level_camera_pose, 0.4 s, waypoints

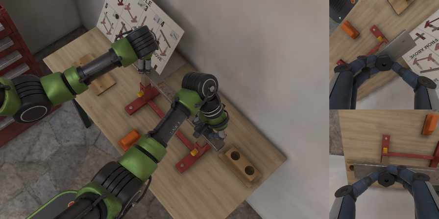R 177 992 377, -1 100 0, -78 -1 62, 19, tips 0 -17 143, 12 13 144, -12 26 147. L -25 990 627, 1 100 0, 10 0 100, 23, tips 0 22 144, 12 -22 146, -12 -15 145. Base. Camera 1270, 4 91 42, 100 -4 0
R544748344499600500422499562019t500500500i500500500m500500500 L494748407501600500510500600023t500500500i500500500m500500500 B500500500

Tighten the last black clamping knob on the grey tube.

R544748344500600500422500562002t500524488i500487495m500472490 L494748407500600500510500599008t500476489i500525490m500513494 B500500501
